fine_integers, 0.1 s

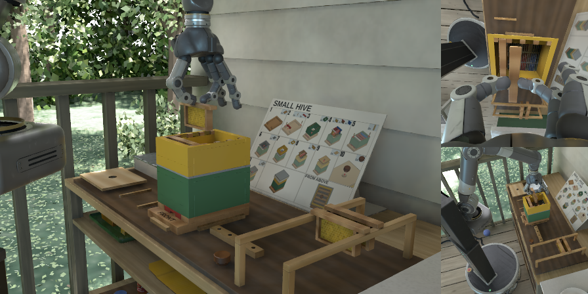R 472 -232 302, -1 0 -100, 82 -58 -1, 12, tips 0 -19 158, 30 95 176, 0 16 160, -30 95 176. Base. Camera -542 -611 445, 93 30 -23, 30 -95 0
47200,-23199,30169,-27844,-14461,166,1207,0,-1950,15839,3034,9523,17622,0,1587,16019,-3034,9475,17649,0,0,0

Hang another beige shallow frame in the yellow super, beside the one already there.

47476,-22848,28814,-27850,-14399,8,0,0,-1163,15423,3034,9562,17623,0,420,15351,-3034,9438,17666,19,-2,-4
